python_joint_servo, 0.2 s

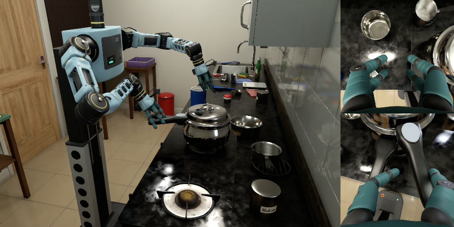R joints 42 43 -87 137 7 -86 167, 364 -61 243, 59 16 -79, 25 -97 0, 58, tips 19 -3 129, 19 71 128, -19 90 117, -19 -76 125. L joints 77 55 -82 106 63 -74 142, 555 228 325, 40 -1 -91, -2 -100 0, 40, tips 19 28 131, 19 -28 131, -19 -29 131, -19 28 131. Torso joints 926. Base. Camera 697 -1137 735, -24 89 -38, 97 25 -1
right.servo_j([0.732, 0.747, -1.514, 2.398, 0.128, -1.498, 2.907])
right.gripper.move(0.058)
right.move_thumb(0.019, -0.003, 0.129)
right.move_index(0.019, 0.071, 0.128)
right.move_middle(-0.019, 0.090, 0.117)
right.move_ring(-0.019, -0.076, 0.125)
left.servo_j([1.335, 0.961, -1.431, 1.842, 1.104, -1.284, 2.473])
left.gripper.move(0.040)
left.move_thumb(0.019, 0.028, 0.131)
left.move_index(0.019, -0.028, 0.131)
left.move_middle(-0.019, -0.029, 0.131)
left.move_ring(-0.019, 0.028, 0.131)
torso.move(0.926)
base.move(0.000, 0.000, 0.000)

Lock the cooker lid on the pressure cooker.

right.servo_j([0.732, 0.749, -1.513, 2.394, 0.130, -1.492, 2.905])
right.gripper.move(0.000)
right.move_thumb(0.019, 0.018, 0.114)
right.move_index(0.019, 0.020, 0.133)
right.move_middle(-0.019, 0.048, 0.135)
right.move_ring(-0.019, -0.024, 0.133)
left.servo_j([1.336, 0.957, -1.432, 1.836, 1.105, -1.283, 2.471])
left.move_thumb(0.019, 0.029, 0.131)
left.move_index(0.019, -0.029, 0.130)
